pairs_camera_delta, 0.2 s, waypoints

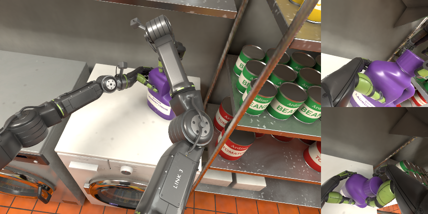R 25 -166 802, -9 63 77, 56 -61 56, 66, tips 15 6 124, 23 87 126, 6 88 125, -10 41 58, -22 41 53. L -16 -111 898, 89 33 32, -6 77 -63, 96, tips 14 7 125, 21 -109 123, 4 -106 125, -13 -104 122, -28 -101 104. Camera 791, 8 -62 -78

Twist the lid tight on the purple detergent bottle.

R: position x=+2 y=+0 z=-2 rotation rx=+2.3 ry=-13.1 rz=-15.7 grip=-5 thumb thumb_x=+0 thumb_y=+7 thumb_z=+0 index index_x=+0 index_y=-4 index_z=+0 middle middle_x=+1 middle_y=-5 middle_z=+0 ring ring_x=+0 ring_y=-1 ring_z=+8 little little_x=+1 little_y=-2 little_z=+7 | L: position x=+1 y=+0 z=+0 rotation rx=+0.1 ry=-0.2 rz=-0.1 grip=-12 thumb thumb_x=+0 thumb_y=-7 thumb_z=+2 index index_x=+0 index_y=+3 index_z=+1 middle middle_x=+0 middle_y=+3 middle_z=+0 ring ring_x=+0 ring_y=+0 ring_z=+0 little little_x=+0 little_y=+0 little_z=+0
